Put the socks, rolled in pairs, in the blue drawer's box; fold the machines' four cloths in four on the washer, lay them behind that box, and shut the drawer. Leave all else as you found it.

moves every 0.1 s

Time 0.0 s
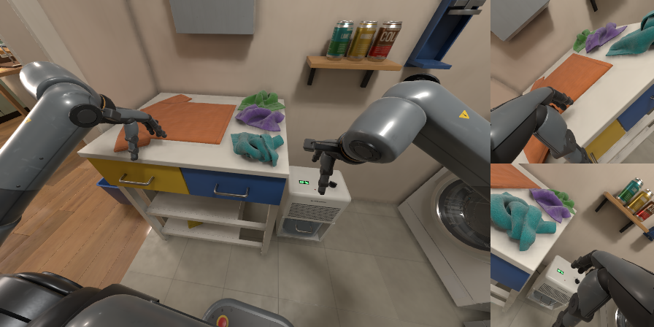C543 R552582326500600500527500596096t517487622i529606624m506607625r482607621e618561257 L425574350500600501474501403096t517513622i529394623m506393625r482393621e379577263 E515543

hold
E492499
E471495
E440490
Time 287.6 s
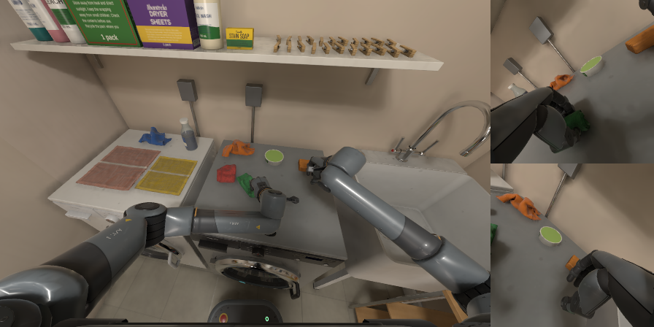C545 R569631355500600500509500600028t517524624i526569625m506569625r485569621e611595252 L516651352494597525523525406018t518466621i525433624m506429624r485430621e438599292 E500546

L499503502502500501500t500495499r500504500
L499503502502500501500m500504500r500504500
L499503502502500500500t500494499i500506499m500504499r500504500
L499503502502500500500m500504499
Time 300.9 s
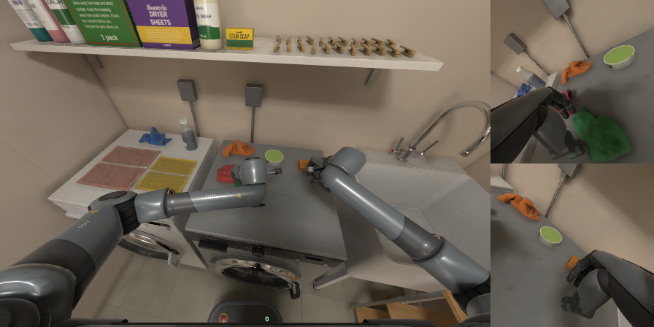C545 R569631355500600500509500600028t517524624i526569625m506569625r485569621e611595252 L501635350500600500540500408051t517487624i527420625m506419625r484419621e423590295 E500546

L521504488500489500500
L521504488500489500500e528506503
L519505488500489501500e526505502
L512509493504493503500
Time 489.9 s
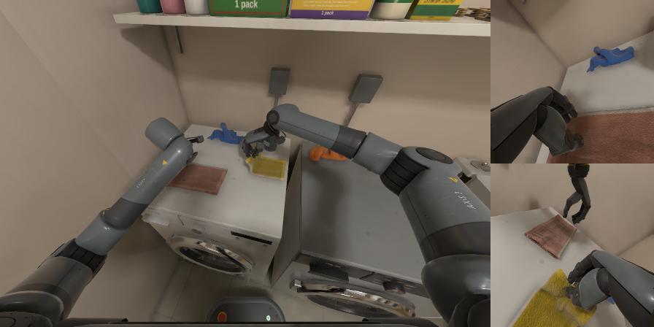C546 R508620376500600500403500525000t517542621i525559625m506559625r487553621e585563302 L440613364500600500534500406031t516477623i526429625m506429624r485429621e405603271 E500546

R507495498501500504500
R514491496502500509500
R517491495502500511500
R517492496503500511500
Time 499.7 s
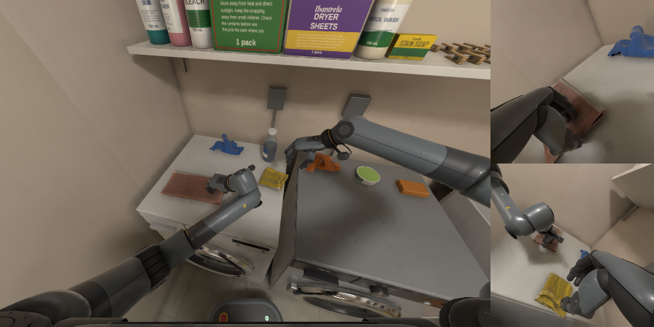C545 R549614358490600502411490545031t517523624i526571625m506571624r485571621e618556271 L471651356489598516590516459029t517476623i526430625m506430624r485430621e439616271 E500546

L497503501t501489498i499506499m500503500
L497503501500500501500t502480494i499511497m500506498
L497502501t502474490i499515495m500508497r500503500
L497501501t502480492i499513496m500507498r500503500
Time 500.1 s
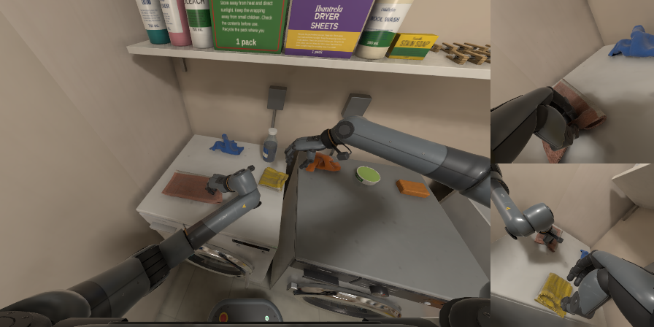C546 R549614358490600502411491545031t517523624i526571625m506571624r485571621e618556271 L470652356488598516590517459005t518458619i525439623m506435623r486436621e439616271 E500546

L498500501501500501500t502486495i499511497m500506499
L498500501t502485494i499512496m500506499r500502500
L497501501t502484494i499513496m500507499r500503500
L497501501t502483493i499514495m500507498r500503500
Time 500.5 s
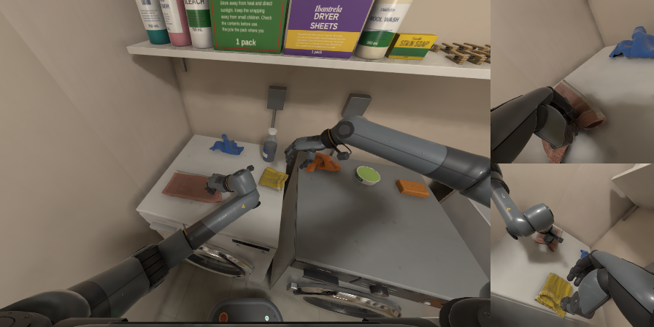C546 R549614358490600502411490545031t517523624i526571625m506571624r485571621e618556271 L469652357487598517590519460003t518457619i525439623m506437623r486439621e438616271 E500546

L497501501i499515495m500508498r500503500
L498501501500500501500t502482492i499516495r500503500
L498501501m500508498
L498501501t502480491i499517494m500508497r500502500
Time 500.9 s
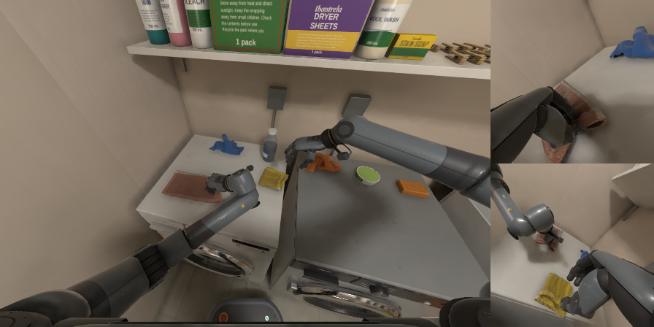C546 R549614358490600502411490545031t517523624i526571625m506571624r485571621e618556271 L469651357486598517589519460002t518458620i525439624m506438624r486442621e438616271 E500546

L497501501m500509497r500502500
L497501501t503479490i499517493
L497500501i499518493m500509497
Lt503478490r500501500
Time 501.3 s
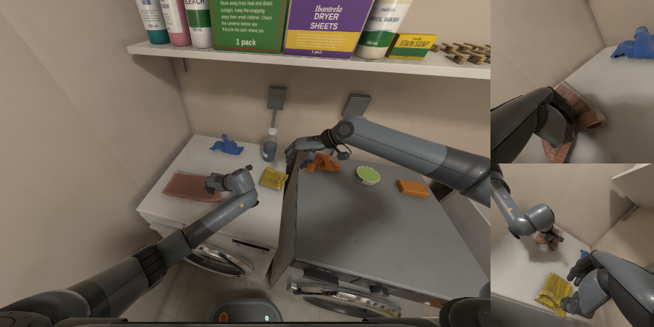C546 R549614358490600502411491545031t517523624i526571625m506571624r485571621e618556271 L468651357486598517589519460001t518457620i525440624m506439624r487444621e437616271 E500546

L499501500m500509496
Lr500501500
Lt503478489i498519493m500510496r500501500
hold
Lr500501500
Lt503477489m500511496r500502500
Li498519492
L499500500
L495495501500499500500t503476488i498520492
L491488502r500501500
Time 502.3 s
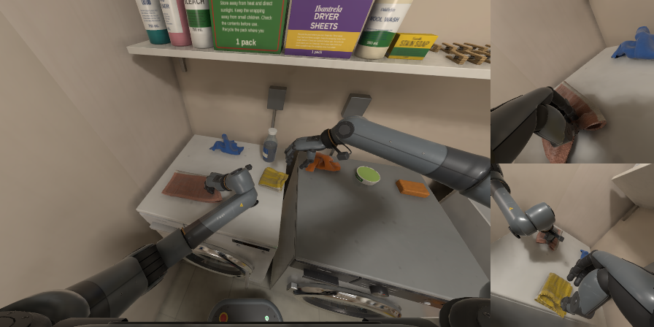C546 R549614358490600502411490545031t517523624i526571625m506571624r485571621e618556271 L467650358486598517590519460001t518458621i525440625m506440625r487446621e437616271 E500546

L489484503501499500500
L488482503501499500500m500511495r500501500
L487481502500498497500t503475488e490497503
L486481503499498494500
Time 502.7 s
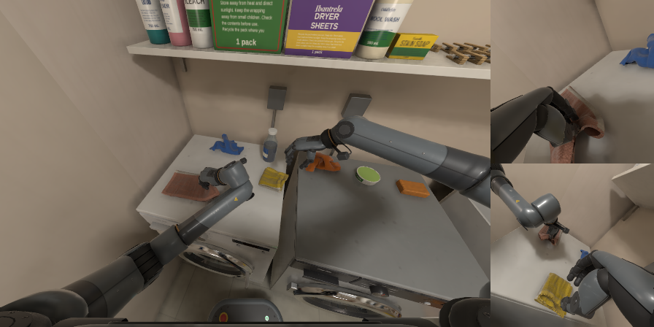C546 R549614358490600502411491545031t517523624i526571625m506571624r485571621e618556271 L462643359488598517591518462001t517458621i525441625m506440625r487447621e433615272 E500546

L484481504498499492500
L483481503498499491500
L483481503498498491500
L483482503498498491500
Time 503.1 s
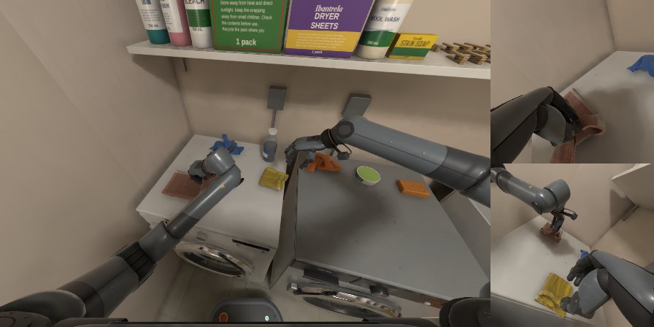C546 R549614358490600502411491545031t517523624i526571625m506571624r485571621e618556271 L456635360499599515593506463001t517458622i525441625m506440625r487447621e430614272 E500546

L483484504498498490500
L482486504498498490500
L481487504498498490500r500501500
L480489504497498490500t504474487i498520492
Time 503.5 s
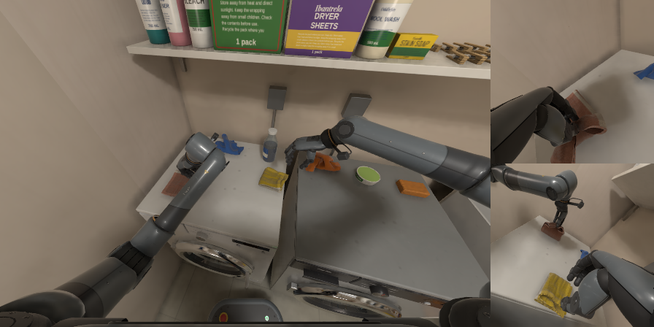C546 R549614358490600502411491545031t517523624i526571625m506571624r485571621e618556271 L448628362516598511594489467001t517458622i525441625m506441625r487448621e428613272 E500546

L480492504497498490500e493496502
L481495504497498490500
L481497504498498489500m500511496
L481500504498498489500
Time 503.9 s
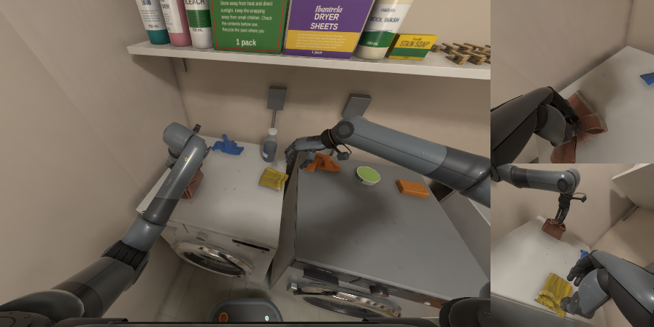C546 R549614358490600502411491545031t517523624i526571625m506571624r485571621e618556271 L440625363531595508591473470001t517459622i524442625m506442624r487448621e426612273 E500546

L481504504497498490500t504472486
L481506504497498490500i498519491r500501500
L481508504497498490500
L482510503497498490500m500510495
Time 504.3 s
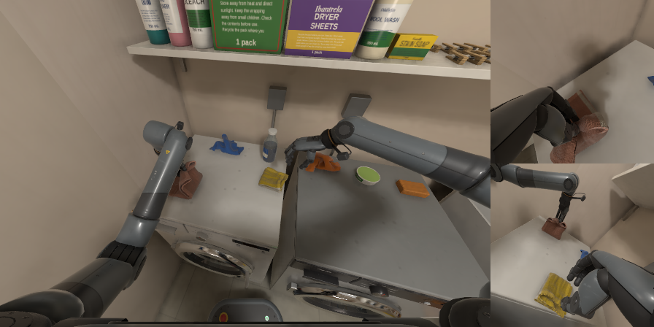C546 R549614358490600502411491545031t517523624i526571625m506571624r485571621e618556271 L432628365545589505587457474000t517459622i524443625m506442625r487449621e424612274 E500546

L482512503497498490500
L482514503497499490500
L483515503497499491500
L484515504498498492500
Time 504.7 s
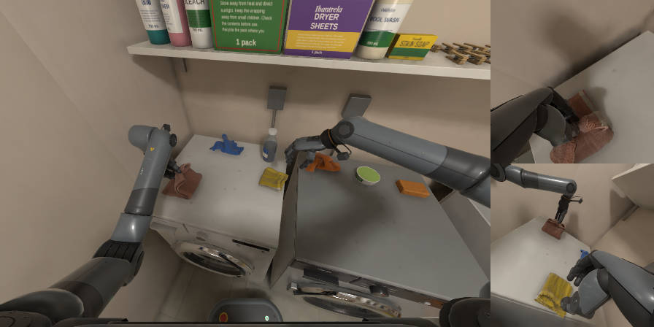C546 R549614358490600502411491545031t517523624i526571625m506571624r485571621e618556271 L424634366558581501580443479000t517460623i524443625m506443624r487449621e423611274 E500546

L485515503499498495500
L486515503499499499500
L487515502499499500500
L488514502500498500500
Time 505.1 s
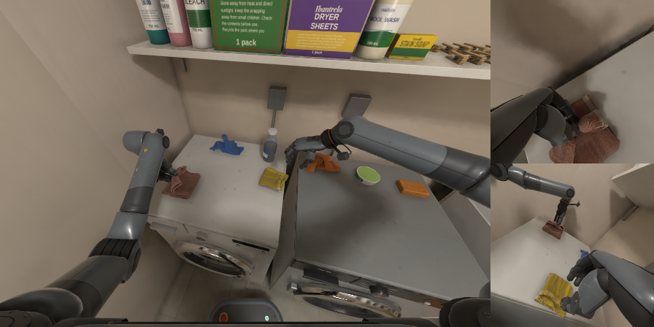C546 R549614358490600502411491545031t517523624i526571625m506571624r485571621e618556271 L418640368562578501577439481000t517460623i524443624m506443624r487449621e421610275 E500546

L488514502
L490513502499499500500
L494507501
hold
